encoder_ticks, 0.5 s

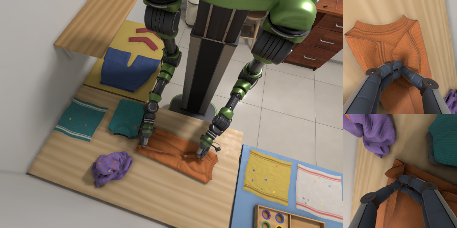R joints 3 -24 110 60 -17 101, 489 -220 31, 63 -6 -78, -73 -37 -57, 0, tips 0 -6 143, 12 6 145, -12 6 145. L joints -15 -28 117 22 -19 141, 446 122 44, 55 -5 -83, 70 -52 49, 0, tips 0 8 145, 12 -4 147, -12 -4 147. Torso joints 587. Base. Camera 685 5 1081, -39 -11 -91, -31 95 1
2087,1769,3294,2728,1853,3201,0,0,-6,143,12,6,145,-12,6,145,1874,1731,3377,2299,1832,3654,0,0,8,145,12,-4,147,-12,-4,147,587,0,0,2048

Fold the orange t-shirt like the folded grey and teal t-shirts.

2089,1762,3291,2804,1860,3120,0,0,9,135,12,-5,140,-12,-4,140,1875,1720,3379,2323,1845,3632,0,0,-13,134,12,12,138,-12,12,138,587,0,0,2048
